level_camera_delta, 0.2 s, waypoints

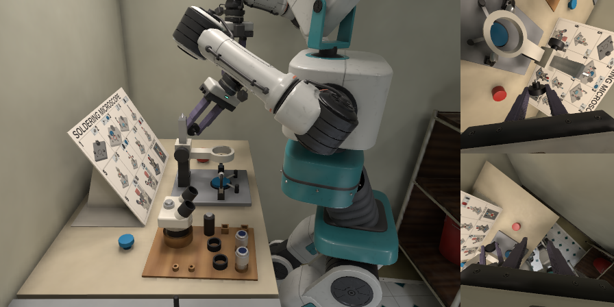R 14 218 1118, 0 100 0, 87 0 49, 53. L -110 361 929, -63 78 -2, -63 -53 -57, 42. Base. Camera 535, 1 43 90, 100 -3 0

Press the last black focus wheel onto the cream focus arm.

L491512504476529506490
